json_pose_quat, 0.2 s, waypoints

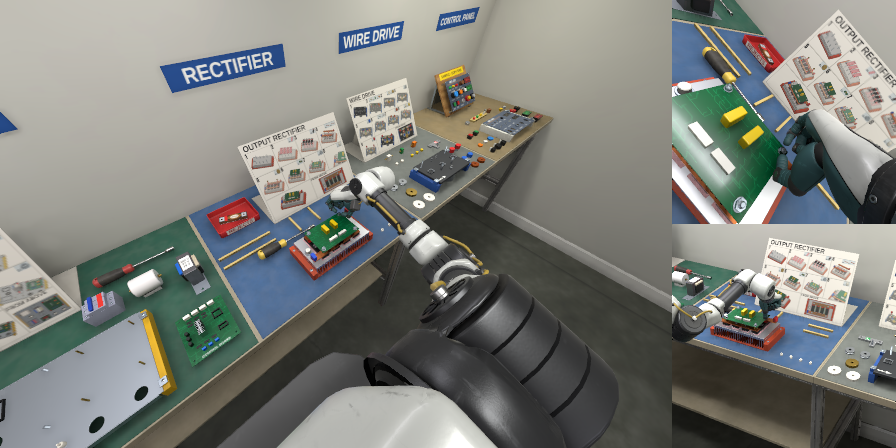R 504 -449 84, 7 2 -100, 94 34 8, 7, tips 17 31 107, 18 62 108, 7 44 74, -10 40 66, -21 40 59. Base. Head -40 48. Camera 51 -57 699, 51 -43 -74, -64 -77 0
{"arm": {"position": [0.504, -0.449, 0.084], "rotation": [0.025, 0.576, 0.817, 0.029], "gripper": 0.007, "thumb": [0.017, 0.031, 0.107], "index": [0.018, 0.062, 0.108], "middle": [0.007, 0.044, 0.074], "ring": [-0.010, 0.040, 0.066], "little": [-0.021, 0.040, 0.059]}, "base": [0.000, 0.000, 0.000], "head": [-0.696, 0.835]}

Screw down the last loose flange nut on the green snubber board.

{"arm": {"position": [0.506, -0.448, 0.084], "rotation": [0.019, 0.425, 0.904, 0.038], "little": [-0.022, 0.039, 0.059]}}
